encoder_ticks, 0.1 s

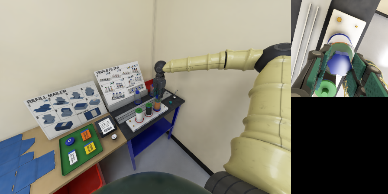R joints 127 52 49 111 108 74 112, 693 -294 986, 0 0 -100, -90 -44 0, 38. Torso joints 605. Base. Head -16 39. Camera 132 -25 1465, 75 -22 -63, -28 -96 0
3498,2640,2605,3305,3277,2887,3322,38,605,0,0,2048,1862,2491

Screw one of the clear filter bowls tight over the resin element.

3514,2631,2581,3304,3287,2872,3572,26,605,0,0,2048,1862,2491
